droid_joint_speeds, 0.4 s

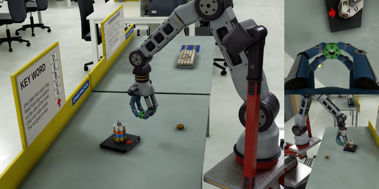R joints -13 20 113 0 47 10, 759 108 113, -1 -1 -100, 100 5 -1, 26, tips 19 -20 146, 18 22 146, -18 21 146, -18 -20 146. Torso joints 388. Base. Camera -368 1360 883, 62 -69 -38, -75 -66 -5

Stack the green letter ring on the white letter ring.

[-0.13, 0.02, -0.27, 0.01, 0.26, -1.50, 0.91, 0.000, 0.000, 0.000, 0.000, 0.000, 0.000, 0.000, 0.000, 0.000, 0.000, 0.000, 0.000, 0.000, 0.000, 0.000, 0.000]
